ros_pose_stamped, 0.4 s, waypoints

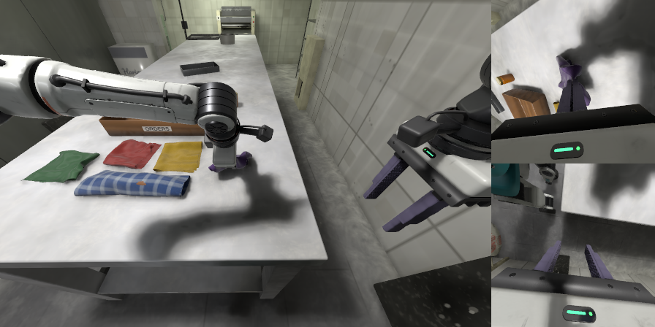R 321 -276 129, 0 0 -100, 100 0 0, 61. L 524 44 84, 50 0 -87, -87 0 -50, 3. Base. Head 0 45. Camera 151 0 428, 71 0 -71, 0 -100 0
right_pose: {position: {x: 0.3205, y: -0.2758, z: 0.1292}, orientation: {x: 0.706, y: 0.709, z: 0.000, w: 0.000}}
right_gripper: {position: 0.0609}
left_pose: {position: {x: 0.5236, y: 0.0445, z: 0.0836}, orientation: {x: -0.684, y: 0.682, z: -0.183, w: 0.183}}
left_gripper: {position: 0.0027}
base: {forward: 0.0000, left: 0.0000, turn_left: 0.000}
head: {pan: -0.001, tilt: 0.784}

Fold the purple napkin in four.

right_pose: {position: {x: 0.3205, y: -0.2758, z: 0.1293}, orientation: {x: 0.706, y: 0.709, z: -0.001, w: 0.001}}
left_pose: {position: {x: 0.4965, y: 0.0440, z: 0.0652}, orientation: {x: -0.681, y: 0.679, z: -0.192, w: 0.196}}
left_gripper: {position: 0.0047}
head: {pan: -0.003, tilt: 0.783}
